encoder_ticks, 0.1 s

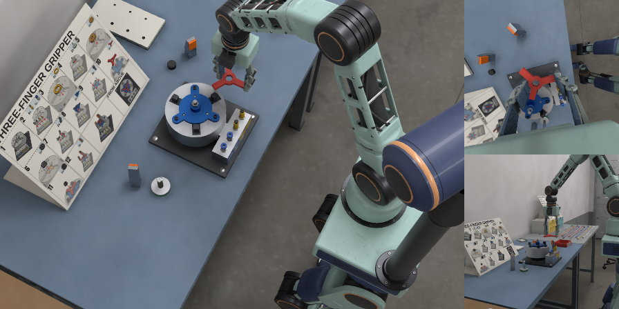R joints 23 25 5 110 -3 45 73, 459 -145 169, 0 1 -100, -100 -1 0, 62. Torso joints 408. Base. Camera 49 682 1849, 17 -35 -92, -89 -47 1
2312,2336,2109,3302,2015,2557,2879,62,408,0,0,2048

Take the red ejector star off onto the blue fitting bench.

2360,2368,2094,3325,2013,2502,2820,52,408,0,0,2048
